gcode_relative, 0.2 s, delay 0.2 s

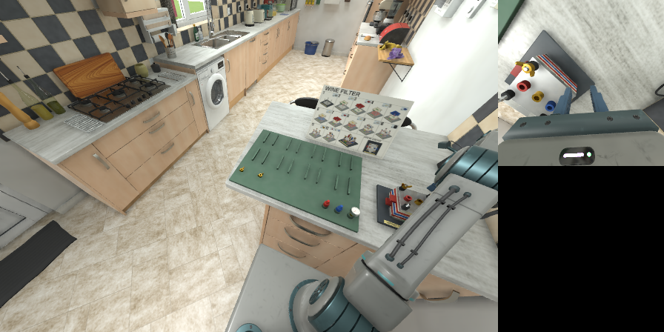R 635 -332 118, -1 0 -100, 78 -63 -1, 35. Base. Camera -6 183 668, 59 27 -76, 42 -91 0

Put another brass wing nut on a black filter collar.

G91 G1 X-8.2 Y-9.6 Z0.3 A0.1 B-0.1 C3.2 S34.8
